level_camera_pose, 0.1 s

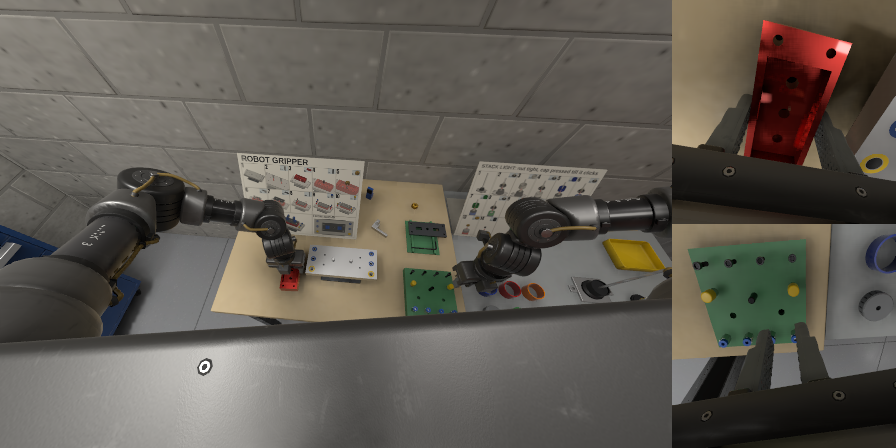R 358 642 185, 0 100 0, 100 0 6, 22. L -155 765 269, 0 100 0, 100 0 -4, 58. Base. Camera 794, 0 86 51, 100 0 0
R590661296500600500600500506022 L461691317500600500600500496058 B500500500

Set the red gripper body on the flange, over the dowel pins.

R590660296 L462679317500600500600500500048
